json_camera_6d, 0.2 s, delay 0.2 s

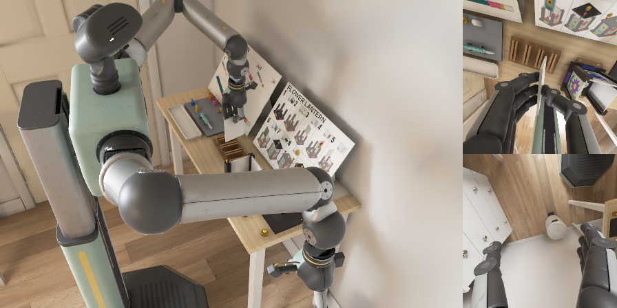R 166 305 938, 0 74 67, -24 -65 72, 126, tips 0 -75 145, 23 74 147, 0 74 147, -23 74 147. L 11 -134 1629, -5 68 73, 56 62 -55, 0, tips 0 9 144, 23 -7 146, 0 -7 146, -23 -7 147. Base. Camera 1209, 0 -74 -67
{"right": {"position": [0.166, 0.305, 0.938], "rotation": [-0.971, 0.159, -0.178, -0.238, -0.651, 0.721], "gripper": 0.126, "thumb": [0.000, -0.075, 0.145], "index": [0.023, 0.074, 0.147], "middle": [0.000, 0.074, 0.147], "ring": [-0.023, 0.074, 0.147]}, "left": {"position": [0.011, -0.134, 1.629], "rotation": [0.829, -0.380, 0.411, 0.558, 0.622, -0.549], "gripper": 0.000, "thumb": [0.000, 0.009, 0.144], "index": [0.023, -0.007, 0.146], "middle": [0.000, -0.007, 0.146], "ring": [-0.023, -0.007, 0.147]}, "base": [0.000, 0.000, 0.000]}

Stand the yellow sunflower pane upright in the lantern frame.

{"right": {"position": [0.166, 0.306, 0.937], "rotation": [-0.971, 0.160, -0.177, -0.238, -0.651, 0.721], "gripper": 0.126, "thumb": [0.000, -0.075, 0.145], "index": [0.023, 0.074, 0.147], "middle": [0.000, 0.074, 0.147], "ring": [-0.023, 0.074, 0.147]}, "left": {"position": [0.011, -0.083, 1.540], "rotation": [0.224, -0.649, 0.727, 0.972, 0.207, -0.114], "gripper": 0.000, "thumb": [0.000, -0.018, 0.127], "index": [0.023, 0.009, 0.138], "middle": [0.000, 0.008, 0.139], "ring": [-0.023, 0.009, 0.139]}, "base": [0.000, 0.000, 0.000]}
